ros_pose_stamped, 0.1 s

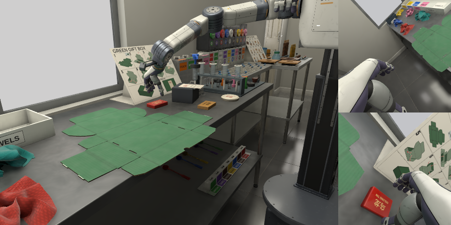R 577 -573 73, -28 1 -96, -3 -100 0, 74, tips 15 2 124, 21 91 126, 4 92 125, -12 92 122, -28 93 108. L 499 -51 401, 0 0 -100, -100 0 0, 96, tips 15 12 123, 21 -106 124, 4 -106 125, -13 -107 122, -28 -104 102. Base. Camera 1297 255 348, -66 -68 -33, -71 70 -2
right_pose: {position: {x: 0.5772, y: -0.5732, z: 0.0732}, orientation: {x: -0.990, y: 0.017, z: 0.142, w: 0.003}}
right_gripper: {position: 0.0741}
right_thumb: {thumb_x: 0.0151, thumb_y: 0.0024, thumb_z: 0.1241}
right_index: {index_x: 0.0210, index_y: 0.0914, index_z: 0.1257}
right_middle: {middle_x: 0.0040, middle_y: 0.0915, middle_z: 0.1253}
right_ring: {ring_x: -0.0124, ring_y: 0.0924, ring_z: 0.1217}
right_little: {little_x: -0.0279, little_y: 0.0929, little_z: 0.1079}
left_pose: {position: {x: 0.4988, y: -0.0511, z: 0.4011}, orientation: {x: 0.707, y: -0.707, z: 0.000, w: 0.000}}
left_gripper: {position: 0.0960}
left_thumb: {thumb_x: 0.0151, thumb_y: 0.0120, thumb_z: 0.1231}
left_index: {index_x: 0.0211, index_y: -0.1057, index_z: 0.1242}
left_middle: {middle_x: 0.0040, middle_y: -0.1063, middle_z: 0.1253}
left_ring: {ring_x: -0.0125, ring_y: -0.1068, ring_z: 0.1216}
left_little: {little_x: -0.0281, little_y: -0.1044, little_z: 0.1022}
base: {forward: 0.0000, left: 0.0000, turn_left: 0.000}

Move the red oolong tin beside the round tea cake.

right_pose: {position: {x: 0.5772, y: -0.5732, z: 0.0522}, orientation: {x: -0.990, y: 0.017, z: 0.142, w: 0.003}}
right_thumb: {thumb_x: 0.0153, thumb_y: 0.0021, thumb_z: 0.1241}
right_index: {index_x: 0.0210, index_y: 0.0916, index_z: 0.1257}
right_middle: {middle_x: 0.0040, middle_y: 0.0910, middle_z: 0.1254}
right_ring: {ring_x: -0.0125, ring_y: 0.0922, ring_z: 0.1217}
right_little: {little_x: -0.0280, little_y: 0.0930, little_z: 0.1082}
left_pose: {position: {x: 0.4993, y: -0.0511, z: 0.4008}, orientation: {x: 0.707, y: -0.707, z: 0.000, w: 0.000}}
